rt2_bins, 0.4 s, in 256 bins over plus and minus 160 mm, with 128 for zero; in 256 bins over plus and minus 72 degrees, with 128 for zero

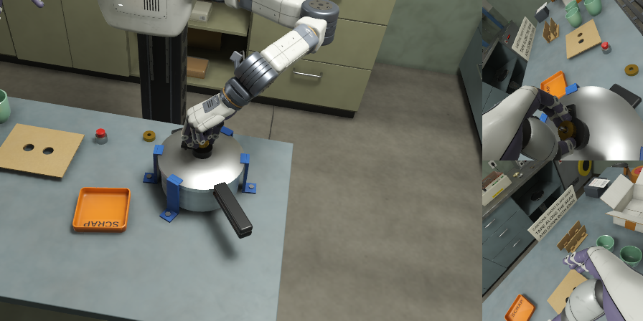R 482 -177 1155, 57 59 -58, 50 -80 -33, 96, tips 15 -12 123, 21 106 124, 4 106 125, -13 107 122, -28 104 102. L 579 278 959, 0 1 -100, -35 94 1, 22, tips 15 -27 124, 24 -64 126, 6 -64 126, -9 -40 60, -21 -40 55. Camera 1412 414 1777, -69 -3 -72, -14 99 9

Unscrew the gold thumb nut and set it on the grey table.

0 128 128 128 128 128 128 0 128 128 128 128 128 128 128 128 128 128 128 128 128 128 128 128 128 128 127 128 193 237 128 128 128 128 128 128 128 128 128 127 127 127 128 127 126
